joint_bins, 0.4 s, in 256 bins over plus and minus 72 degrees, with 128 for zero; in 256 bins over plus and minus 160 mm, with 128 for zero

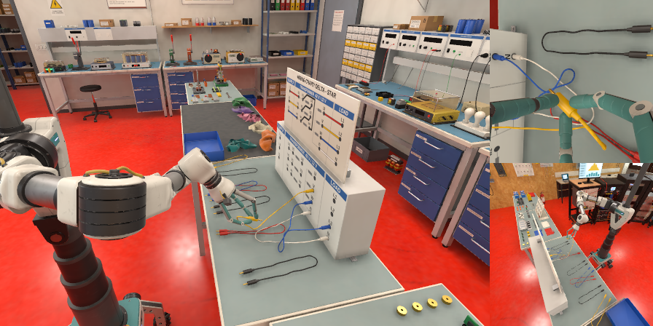R joints 107 47 -124 125 48 -63 -61, 632 -166 990, 56 -1 -83, -74 44 -51, 17, tips 0 -23 200, 10 -2 197, -10 -2 198. Torso joints 394. Base. Camera 415 -891 1619, 24 85 -48, 96 -27 -1

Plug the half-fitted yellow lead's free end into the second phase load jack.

123 132 131 127 120 128 98 30 128 128 128 128 128 128 128 128 128 128 128 128 128
